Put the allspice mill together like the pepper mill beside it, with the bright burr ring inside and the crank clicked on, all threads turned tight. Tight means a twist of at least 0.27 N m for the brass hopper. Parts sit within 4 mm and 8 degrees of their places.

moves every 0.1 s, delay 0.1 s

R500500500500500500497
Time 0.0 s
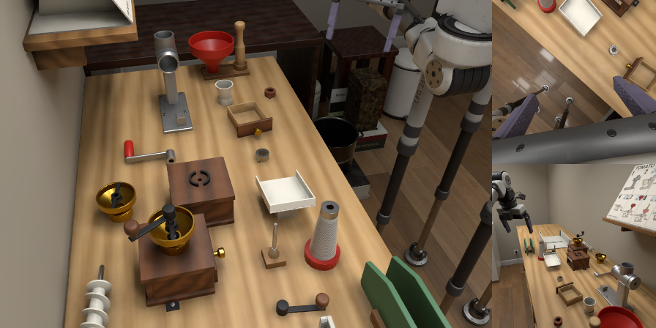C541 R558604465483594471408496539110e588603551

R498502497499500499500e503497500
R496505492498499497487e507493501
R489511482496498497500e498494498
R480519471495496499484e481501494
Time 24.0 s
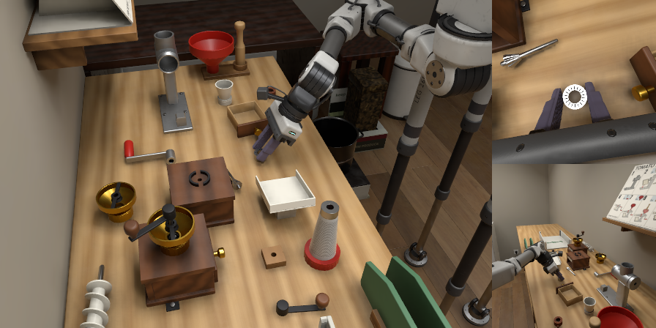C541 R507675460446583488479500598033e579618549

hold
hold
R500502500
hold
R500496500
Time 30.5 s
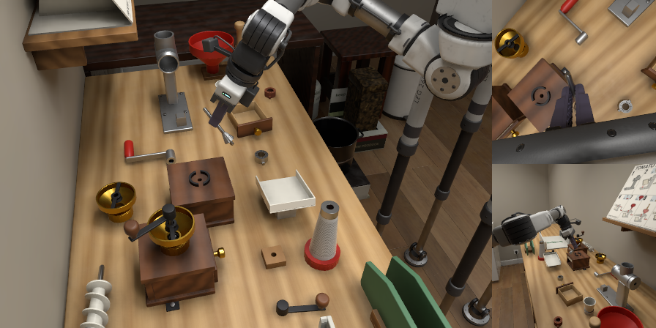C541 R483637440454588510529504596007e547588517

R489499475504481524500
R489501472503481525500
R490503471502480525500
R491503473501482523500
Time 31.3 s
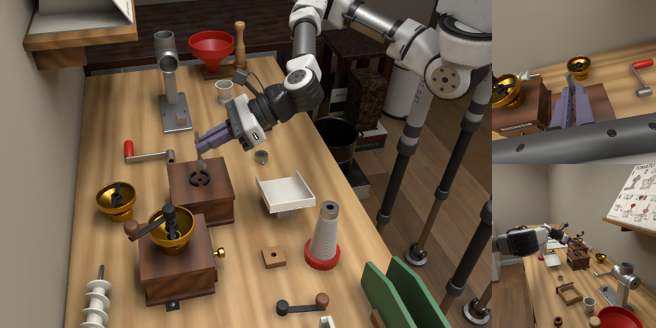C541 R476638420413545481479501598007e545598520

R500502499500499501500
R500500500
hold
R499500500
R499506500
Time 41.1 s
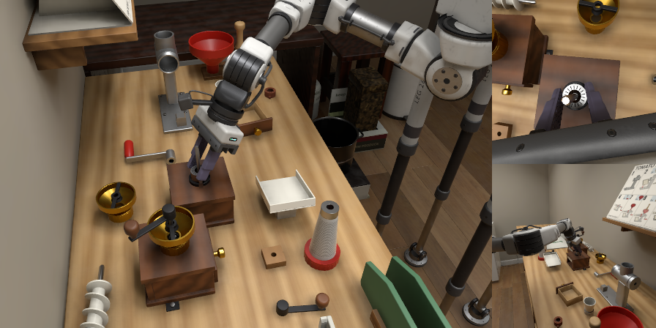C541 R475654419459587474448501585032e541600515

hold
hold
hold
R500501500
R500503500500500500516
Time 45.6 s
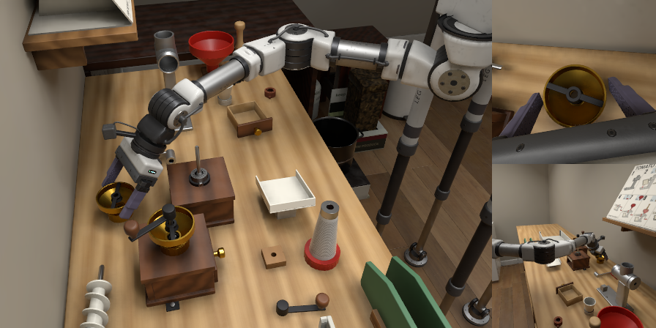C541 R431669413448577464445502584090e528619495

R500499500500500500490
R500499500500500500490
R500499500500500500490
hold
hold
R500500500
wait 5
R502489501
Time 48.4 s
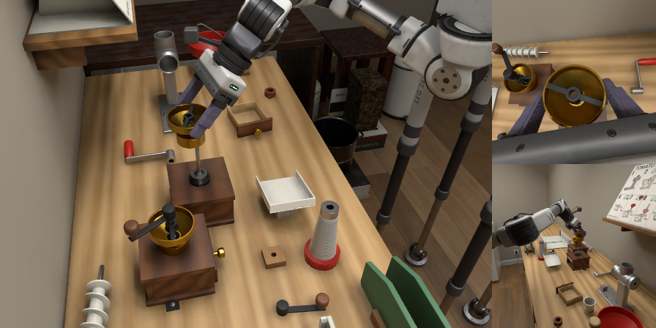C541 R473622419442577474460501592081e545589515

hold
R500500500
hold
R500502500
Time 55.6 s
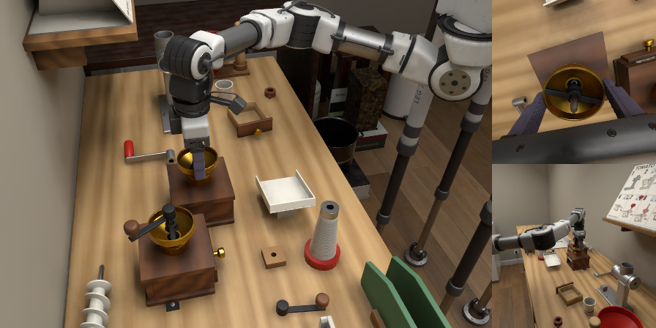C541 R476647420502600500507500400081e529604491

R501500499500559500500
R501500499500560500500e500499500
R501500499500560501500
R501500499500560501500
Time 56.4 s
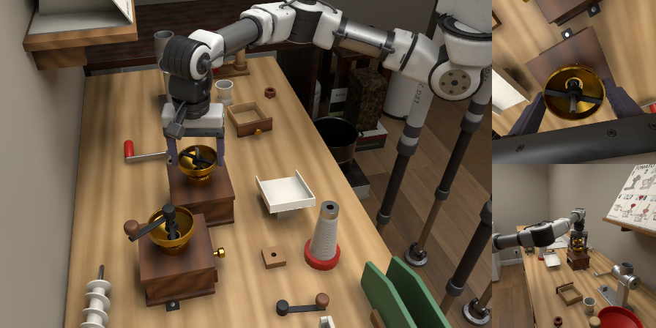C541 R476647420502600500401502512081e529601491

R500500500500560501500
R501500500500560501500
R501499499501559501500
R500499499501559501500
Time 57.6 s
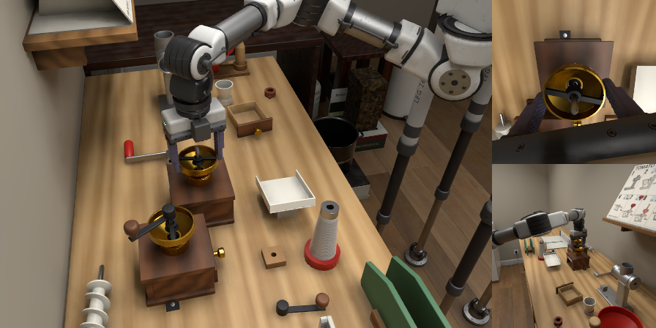C541 R476648420501600500594499534081e532590491

R500498500500555500512
R500498500500535500500
R500498500500513500500
hold
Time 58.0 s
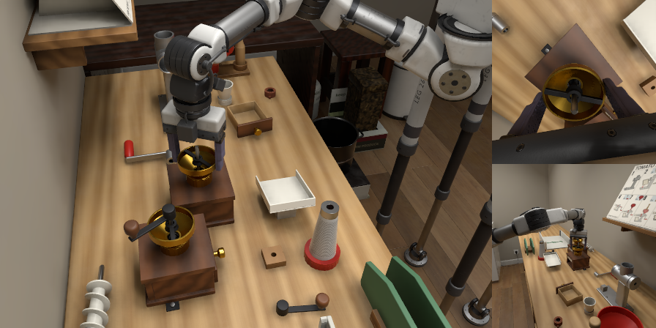C541 R476648419501600500596499471090e534585490

R500500500500496500500
R500501500500475500500
R500501500501453499500
R500501500501442499500
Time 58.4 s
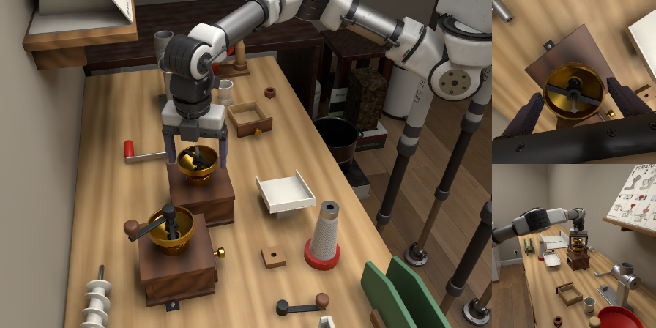C541 R477647419502600500600498495093e533586490

R500501500500441500500
R500500500500441500500
R500500500500440500500
R500500500500440500500
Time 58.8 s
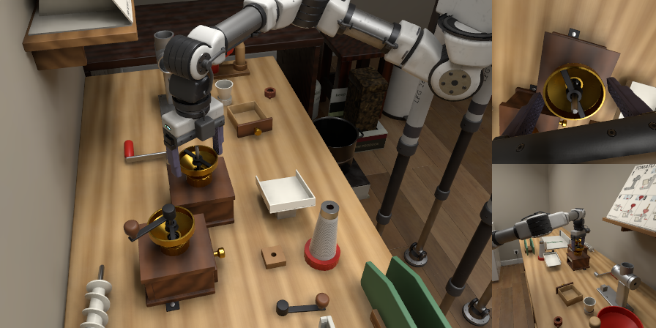C541 R476647419502600500567499575093e532590490

R500500500500441500500
R501501500500441500500
R501500500500441500500
R500500500500441500500e497512501
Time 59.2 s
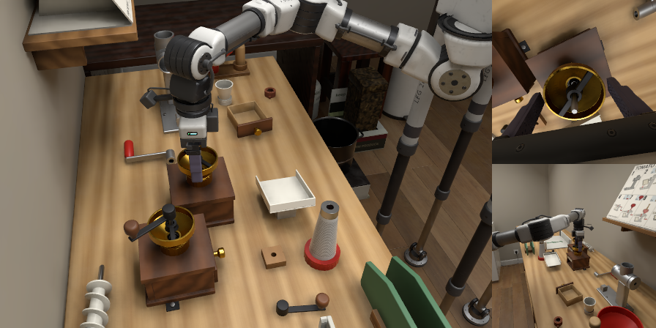C541 R477647419502600500484500599093e531594491

R500500500500440500500
R500501500500440500500
R500500500500441500500
R500500500500441500500
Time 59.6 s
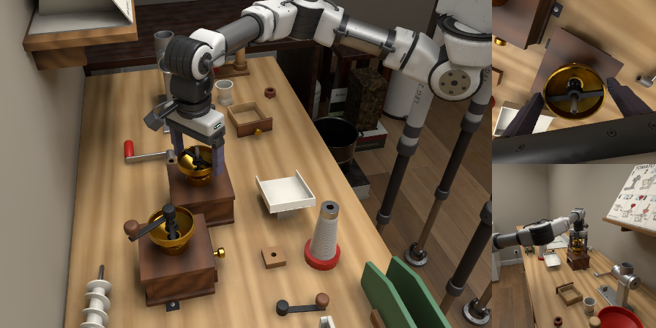C541 R477647420501600500413501549093e530599492

R500500499500441500500
R500500499501441500500
R500500500501445500460
R500500500500465500460
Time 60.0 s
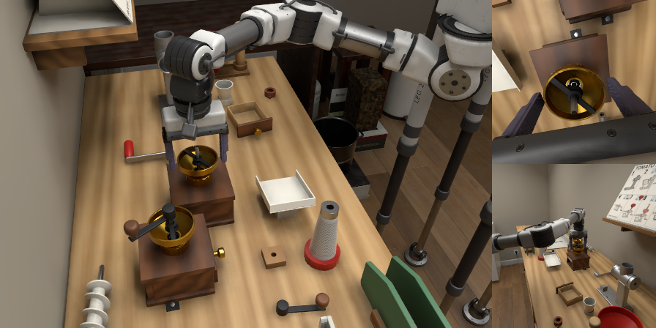C541 R476647419501600500406501465093e529601491

R500500500500487499460
hold
R500501500500500500460
R500501500500500500490
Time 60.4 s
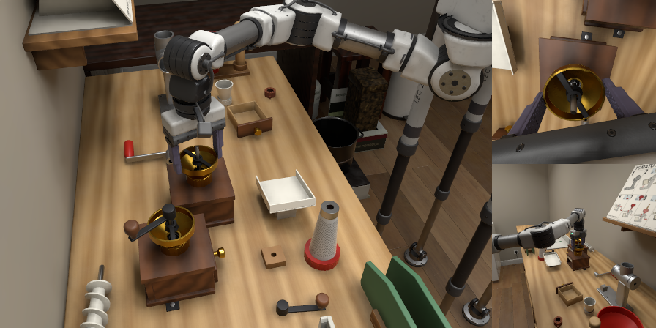C541 R476647419502600500416502446081e529602491

R500501500500504500490
R500501500500525500490
R500501500500547500500
R500501500500558500500
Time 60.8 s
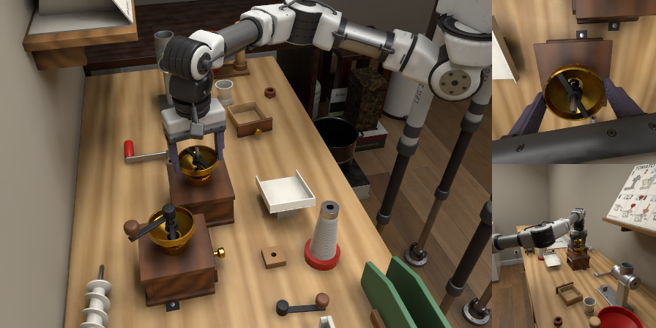C541 R476647419502600500405502469081e529601491

R500501500500560500500
R500501501500559501500
R501500501500559501500
R501500500500560500500
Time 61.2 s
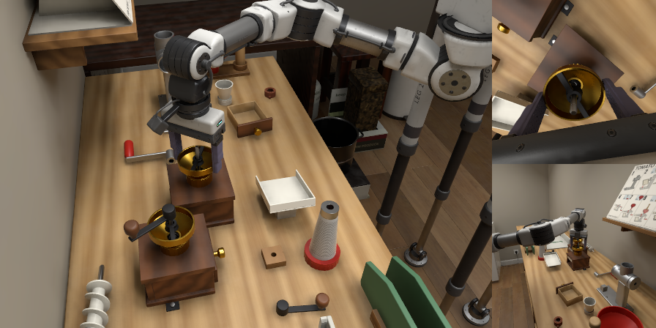C541 R476647419502600500416502553081e530599491

R501500500501559500500
R501500500501559500500
R501500500501559500500
R501500500501559500500e501494498
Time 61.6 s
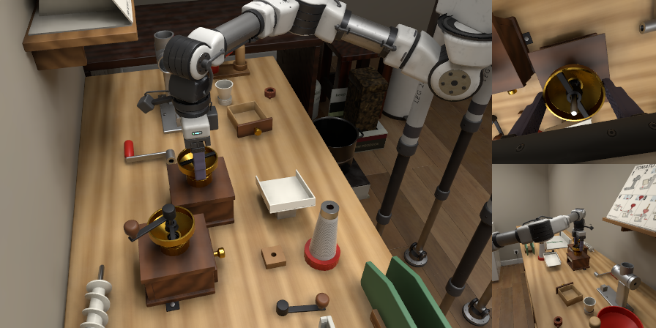C541 R476648420502600499489501599081e531595491

R501500500500560500500
R501500500500560500500
R501500499500559500500
R501500499500559500500
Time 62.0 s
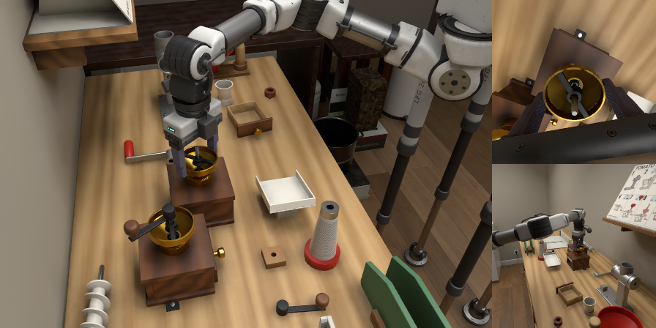C541 R476648420501600500570499571081e531592491

R501500499500559500500
R500499499500559500500
R500499499500555500500
R500499499500535500500
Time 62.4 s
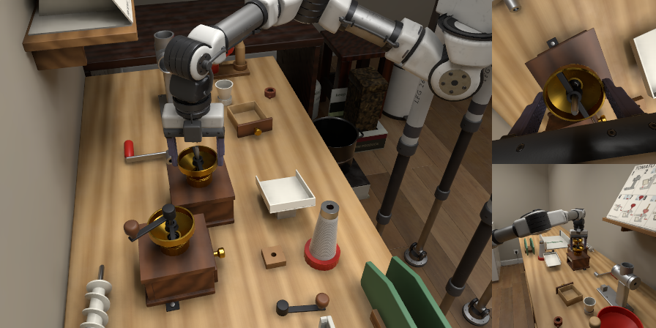C541 R476648420502600500600498491081e533588490

R500499499500513500500
hold
hold
R500499499500499500512
hold
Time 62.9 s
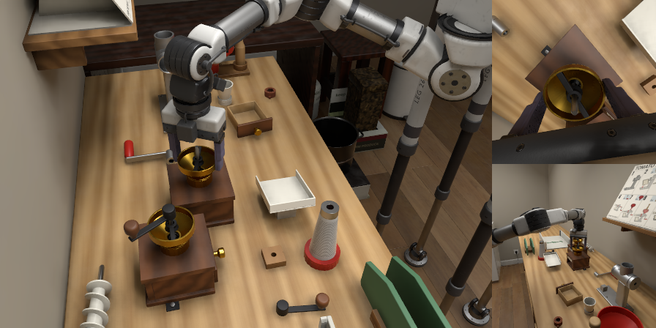C541 R477648420502600500596498471081e533586490

hold
hold
R499500500500496500500
R499500500500477500500
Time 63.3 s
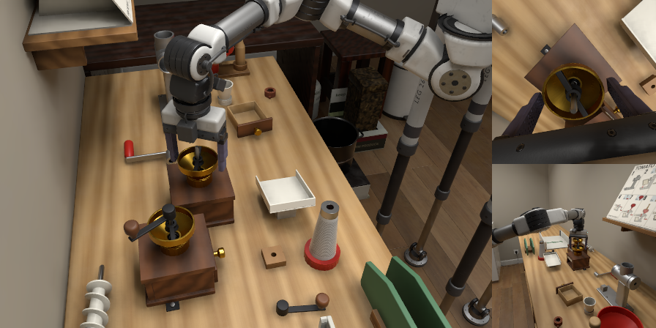C541 R477648419502600500596498472093e533586489

R500500500500455500500
R500500500500445500500
R500501500500444500500
R500500500500443500500
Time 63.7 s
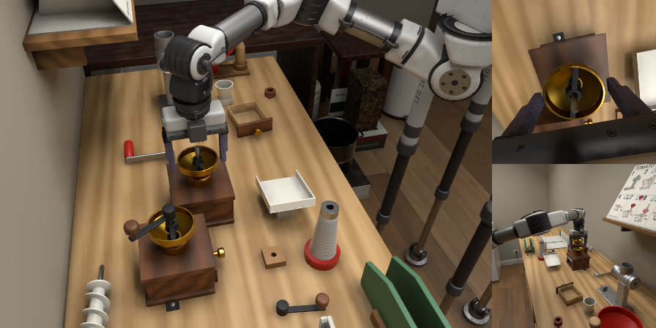C541 R476648419502600500593498536093e532589490

R500500500500443500500
R500500500500443500500
R500501500500443500500
R500501500501444500500
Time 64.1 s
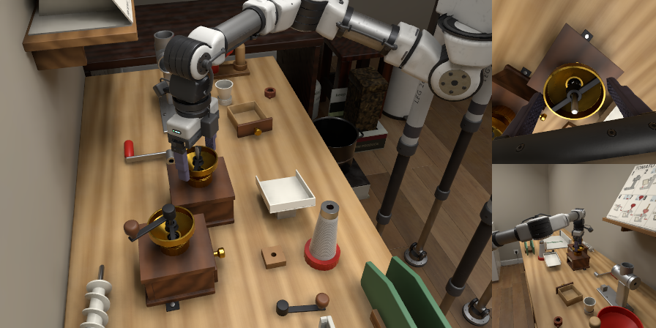C541 R476648419502600500534500594093e531593491

R501500500500444500500
R501500500500443500500
R500500500500443500500
R500500499500443500500
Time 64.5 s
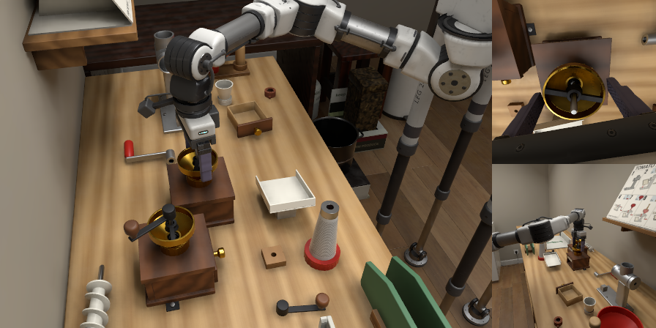C541 R477648420502600500452501588093e530596492

R500500500500443500500
R500500500500444500500
R500501500500448500460
R500501500500467500460
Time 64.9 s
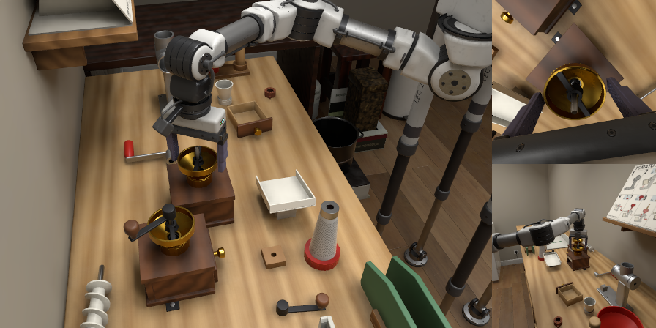C541 R477648419502600500403502523093e530599492

R500500500500488500460
hold
hold
R501500500500500500460
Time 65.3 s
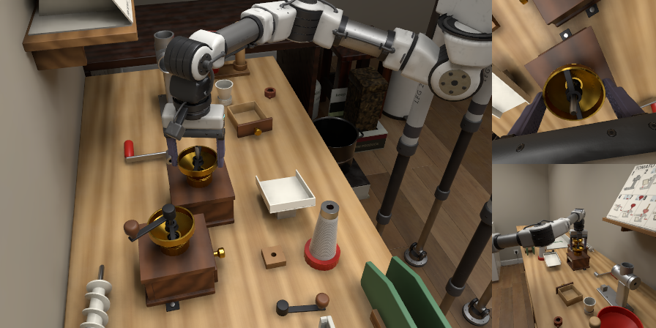C541 R476648419501600500400501504082e529600492

R501500500500504499490e499503499
R501500500500524499490e499500498
R501500500500546500490
R501500500500557500500
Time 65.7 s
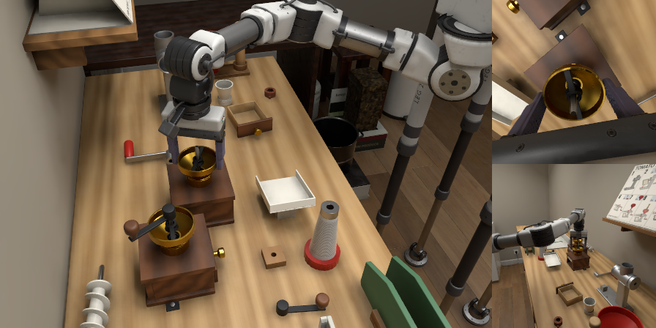C541 R476648420501600500404501527082e529600492

R501499500500560500500
R501499500500560500500
R501499500500559500500
R501499500500559500500
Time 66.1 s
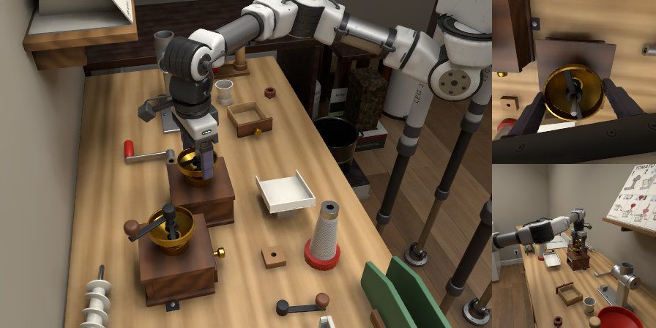C541 R476648420502600500460501592082e530597491

R501499500500560500500
R501499500500560500500
R501499500500559500500
R501499499500559500500
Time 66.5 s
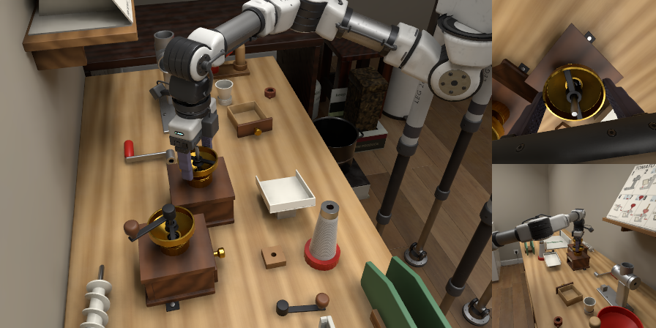C541 R476648420502600500545499589082e531593491

R500499499500560500500
R500499499500559501500e502492498
R500499499500557501500
R500499499500544501500
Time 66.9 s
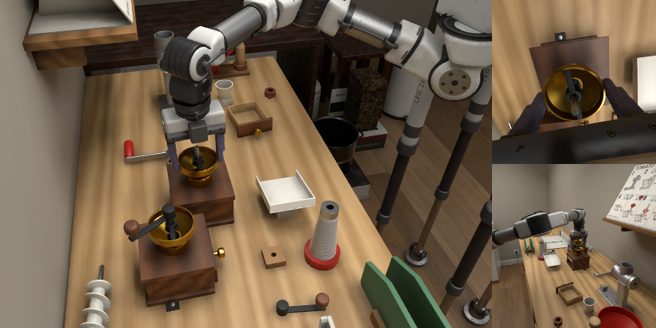C541 R476648420502600500598498522082e532590490

R500498499500530501500
R500498499500520501500
R500498499500514501500
R500498500
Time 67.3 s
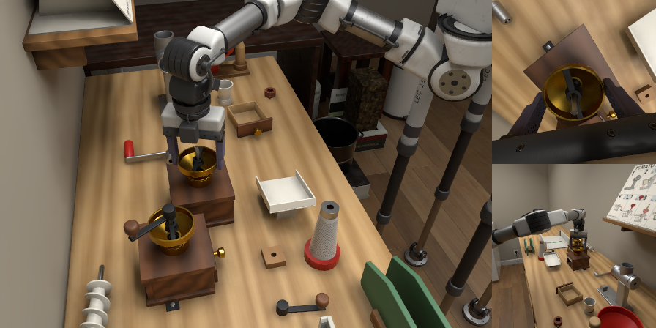C541 R476648419502600500598498483082e533587490

hold
hold
R500498500500502500500
R500499500500500500519
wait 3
